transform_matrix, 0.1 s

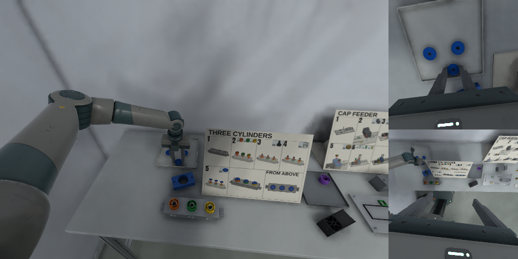R 488 -189 705, 0 0 -100, 0 -100 0, 128. L 633 213 22, 0 0 -100, 13 -99 0, 38. Base. Camera 139 18 700, 73 16 -66, 22 -98 0
right matrix: 1.000 0.000 -0.002 0.488 0.000 -1.000 0.000 -0.189 -0.002 0.000 -1.000 0.705; gripper: 0.128
left matrix: 0.992 0.130 -0.002 0.633 0.130 -0.992 -0.003 0.213 -0.002 0.003 -1.000 0.022; gripper: 0.038
base: 0.000 0.000 0.000

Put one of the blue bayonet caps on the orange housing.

right matrix: 1.000 0.000 -0.001 0.488 0.000 -1.000 0.000 -0.189 -0.001 0.000 -1.000 0.705
left matrix: 0.991 0.130 0.000 0.626 0.130 -0.991 -0.003 0.211 0.000 0.003 -1.000 0.064; gripper: 0.026
